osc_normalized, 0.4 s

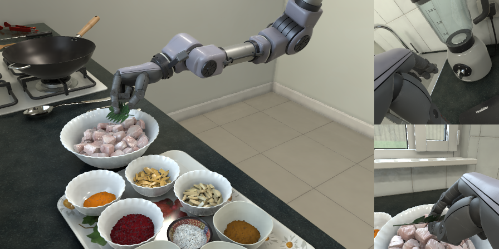R 555 -385 124, 58 37 -72, 76 -56 32, 0, tips 14 41 123, 21 54 124, 5 45 63, -12 43 57, -28 40 52. L 575 426 253, 14 -1 -99, -74 -66 -10, 96, tips 15 12 123, 26 -105 124, 5 -106 125, -16 -106 122, -40 -102 103. Camera 851 292 508, -50 -70 -50, -82 57 2

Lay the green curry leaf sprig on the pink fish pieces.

[0.069, -0.090, -0.141, -0.005, -0.038, -0.006, 0.99, 0.000, 0.000, 0.000, 0.000, -0.007, 0.001, 0.000, 0.000, 0.000, 0.000, 0.000, 0.000, 0.000, 0.000, 0.000, 0.000, 0.000, 0.000, 0.000, 0.000, 0.000, -1.00, 0.000, 0.000, 0.000, 0.000, 0.000, 0.000, 0.000, 0.000, 0.000, 0.000, 0.000, 0.000, 0.000, 0.000, 0.000]
